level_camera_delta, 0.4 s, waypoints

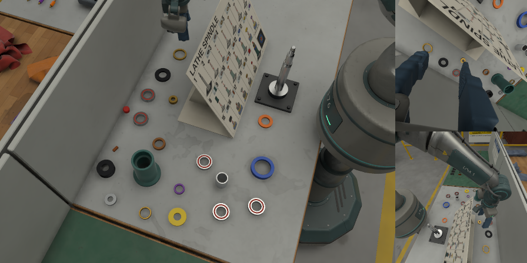R -38 825 760, 9 99 -7, -2 -7 -100, 64. Base. Camera 1116, 0 89 46, 100 -1 0

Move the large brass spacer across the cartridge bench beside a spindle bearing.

R482636585498499505500 B500500500
